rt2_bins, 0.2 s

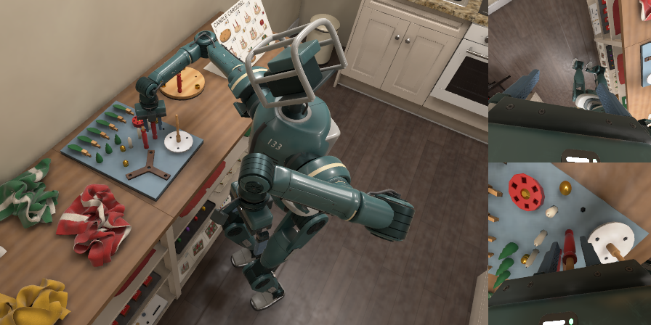R 368 -421 86, -2 0 -100, -98 18 2, 40. L 333 303 449, 0 0 -100, 0 -100 0, 110. Base. Camera 581 668 1232, -32 -54 -78, -90 43 8

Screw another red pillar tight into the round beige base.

0 128 127 127 128 128 128 162 128 128 128 128 128 128 0 128 128 128
